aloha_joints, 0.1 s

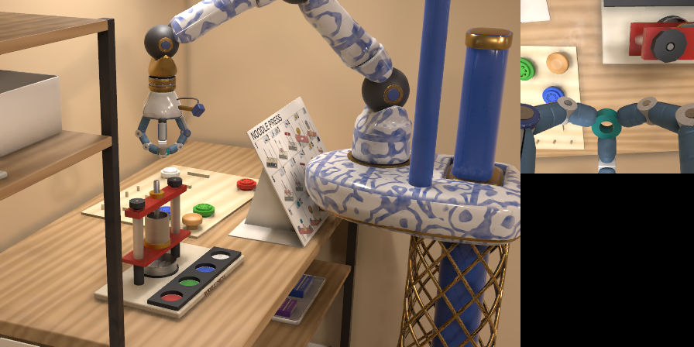R joints -32 37 7 83 -5 61 -16, 489 313 224, 1 -1 -100, 56 83 0, 21, tips 0 -19 132, 16 9 131, -16 9 131. Torso joints 594. Base. Camera -263 1782 725, 32 -90 -31, -94 -34 3
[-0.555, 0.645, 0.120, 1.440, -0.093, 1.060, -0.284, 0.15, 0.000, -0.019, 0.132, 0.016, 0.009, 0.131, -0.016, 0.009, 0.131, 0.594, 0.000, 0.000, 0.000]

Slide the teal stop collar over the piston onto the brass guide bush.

[-0.643, 0.683, 0.128, 1.332, -0.099, 1.132, -0.195, 0.05, 0.000, -0.015, 0.130, 0.011, 0.006, 0.128, -0.011, 0.005, 0.128, 0.594, 0.000, 0.000, 0.000]
